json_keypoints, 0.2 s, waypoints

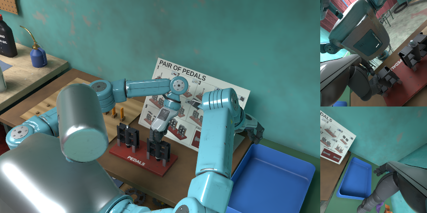R 421 -341 361, 0 0 -100, 97 -26 0, 96, tips 15 -12 123, 21 106 124, 4 106 125. L 496 6 118, 1 -1 -100, 99 13 1, 2, tips 19 -35 105, 19 -58 108, 7 -45 63. Base. Camera -293 -671 1067, 61 52 -60, 66 -75 1
{"right": {"points": [421.1, -340.5, 481.0, 365.1, -325.6, 361.0, 477.2, -355.5, 361.1], "thumb": [15.0, -12.1, 123.1], "index": [21.2, 105.6, 124.2], "middle": [4.0, 106.3, 125.3]}, "left": {"points": [494.8, 7.1, 237.8, 506.5, 7.5, 117.9, 484.8, 4.6, 117.8], "thumb": [18.7, -34.6, 105.1], "index": [19.2, -58.3, 108.1], "middle": [6.6, -44.7, 62.7]}, "base": [0.0, 0.0, 0.000]}

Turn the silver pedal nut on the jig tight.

{"right": {"points": [420.9, -340.7, 480.6, 365.1, -326.2, 360.4, 477.6, -354.4, 360.8], "thumb": [15.0, -12.0, 123.1]}, "left": {"points": [494.5, 8.0, 235.8, 504.2, 6.1, 115.8, 484.4, 9.0, 115.8], "thumb": [18.7, -39.9, 103.0], "index": [20.3, -50.3, 104.0], "middle": [6.6, -44.7, 62.6]}, "base": [-0.1, 0.1, 0.000]}
